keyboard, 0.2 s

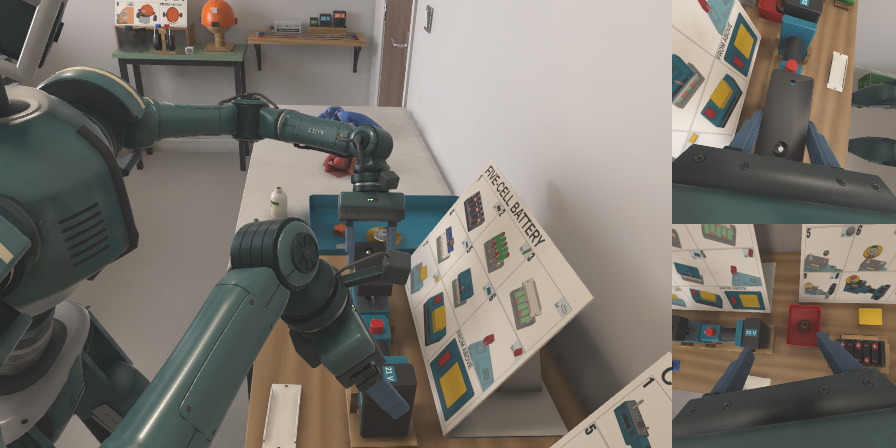R 63 434 411, 51 84 17, 31 0 -95, 88. L 79 516 738, 2 82 -57, -100 -1 -5, 57. Base. Camera 1511, 2 51 86, 100 -4 0

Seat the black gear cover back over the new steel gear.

R> s2 L> f2 x10
